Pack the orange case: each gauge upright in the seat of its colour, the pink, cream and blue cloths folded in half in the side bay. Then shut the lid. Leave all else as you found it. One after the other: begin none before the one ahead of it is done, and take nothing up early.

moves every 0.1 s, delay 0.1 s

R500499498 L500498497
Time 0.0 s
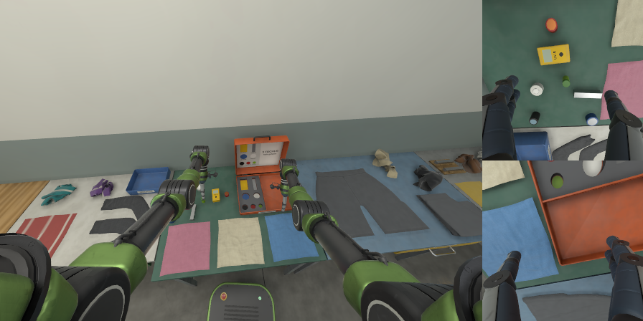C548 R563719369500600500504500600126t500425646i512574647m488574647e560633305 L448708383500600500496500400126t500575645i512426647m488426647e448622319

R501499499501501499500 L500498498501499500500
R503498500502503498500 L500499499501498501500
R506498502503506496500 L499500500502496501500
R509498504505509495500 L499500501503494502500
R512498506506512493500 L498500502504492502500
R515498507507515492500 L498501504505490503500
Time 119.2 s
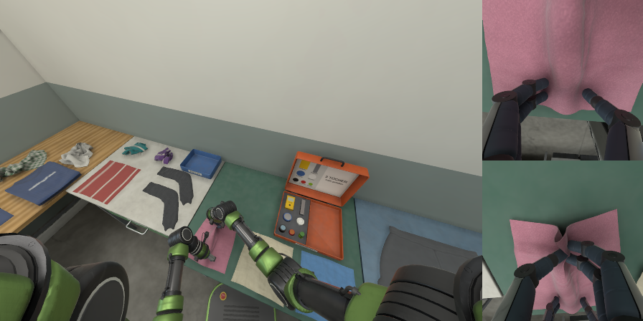C548 R467728335501600500594499466000t500500643i512515644m488510646e537656263 L453734296499600501594502466051t500539645i512471647m488471647e449657219

Lt500499500i500507499m500506499
L501502499m500506499
Li500505500m500505500
Li500505500m500504500
Li500505500m500504500
Li500505500m500505500
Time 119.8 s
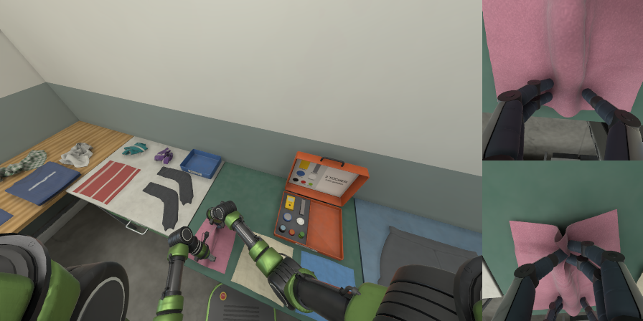C548 R467728334501600500594499466000t500500643i512515644m488510646e537656263 L453734296499600501594501466043t500539645i512479647m488479646e449657219

Li500506500m500505500
Lm500505500
Li500501499m500505500
Lm500505500
Lm500505500
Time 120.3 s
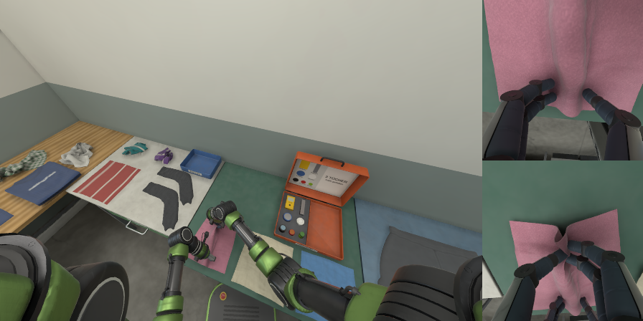C548 R467728335501600500594499466000t500500643i512515644m488510646e537656263 L453734296499600501594502466039t500539645i512480647m488485647e449657219

Lm500505500
Lm500506500
Lt500497500i500502500m500503499
Lt500493499i500504499m500505498
Lt500490499i500506499m500507497
hold
Lt500491499i500504499m500504499
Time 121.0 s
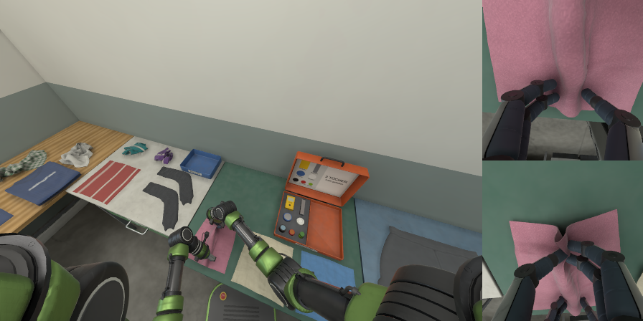C548 R467728335501600500594499466000t500500643i512515644m488510646e537656263 L454734296499600501594501466033t500537645i512484646m488490646e449657219

Lt500492499i500504499m500504499
Lt500493499
Lt500494500i500503500m500503500
L499502499t500494500i500503500m500503500
Li500503500
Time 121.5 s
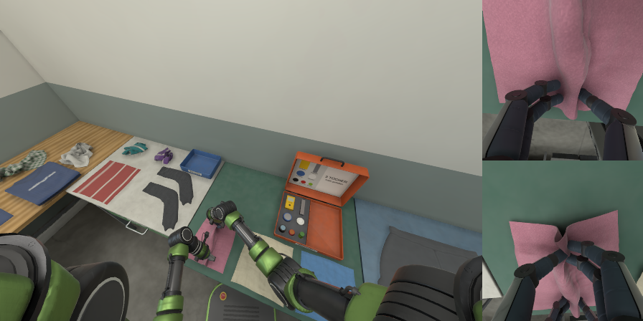C548 R472728335501600500594499467000t500500643i512515644m488510646e542655264 L459734297499600501594501467020t500530644i512489645m488495644e454656219

Lt500494499i500503499m500503499
L499502499t500493499m500503500
Li500502500
hold
Lt500494499i500502500m500502499
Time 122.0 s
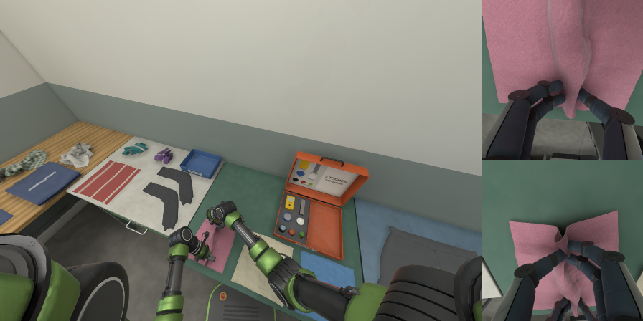C548 R467728335501600500594499466000t500500643i512515644m488510646e537656263 L453734296499600501594501466015t500528644i512493644m488499644e449657219

L499502499t500494499i500502500
Lt500494499
L499502499m500501500
Lm500501500
Li500501499
Lt500495499m500501500
Li500501500
hold
L499502499
Lt500495500i500501500m500501500
hold
hold
Lt500495499i500501500m500501500
hold
Lt500495499i500501500m500501500
Lt500495499i500501500m500501500
hold
Li500501500m500501500
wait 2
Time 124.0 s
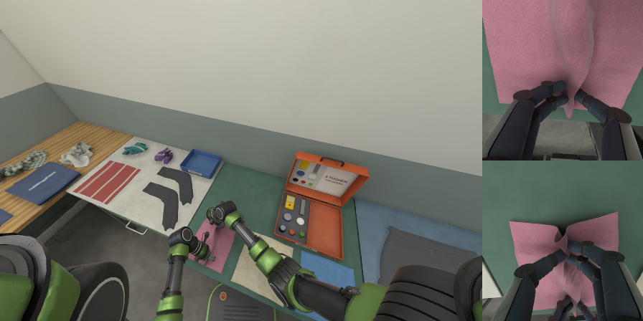C548 R467728335501600500594499466000t500500643i512515644m488510646e537656263 L454734296499600501594501466006t500524644i512497644m488503644e449657219

Lt500494499i500501499m500501499
Lt500487497i500506497m500506497
Lt500480493i500512494m500512493
Lt500482493
Lt500485494i500509496m500512494
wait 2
Lt500485494
hold
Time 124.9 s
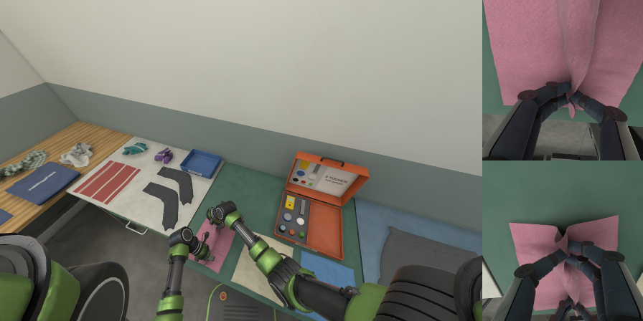C548 R472728335501600500594499467000t500500643i512515644m488510646e542655264 L459734297499600501594501467000t500517642i512504642m488505643e454656219

L500502499
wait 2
L499499499
R501498499 L499496499
R501496499500499500500 L500491499
R501494499 L500486499501499501500t500485494i500508496
R502491500500499501500 L501481500
R502489500500499501500 L501477501
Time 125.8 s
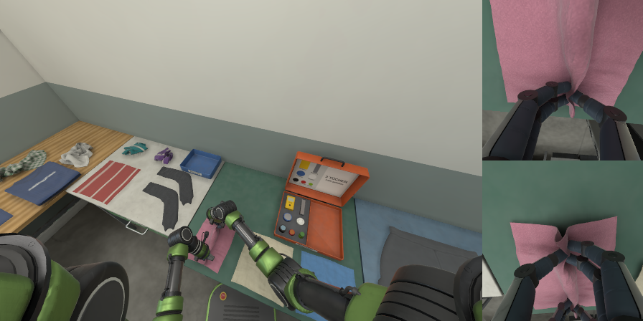C548 R472726335501600500595499467000t500500643i512515644m488510646e543655264 L458731296498600501594502467000t500516642i512504642m488505644e455656218

R502487502500499501500 L502475502501499501500t500485494
R502486502500498501500 L502474502501499501500
R503483503 L503474502502499502500
R503481504 L503474503503499502500t500484494
R504479505 L504475504503499503500
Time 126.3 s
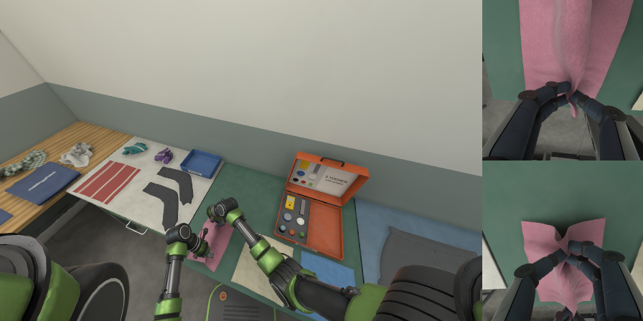C548 R473721336500600500595500469000t500500643i512515644m488510646e543656264 L459722298497600503595504468000t500516643i512504642m488505644e454656217

R504477506 L505475506503499503500t500484493i500509496
R504476508 L506476507503499503500
R505476509 L506477508503500503500
R505476510 L507478508503500502500
R507477509500499499500 L507478509503500502500t500484493
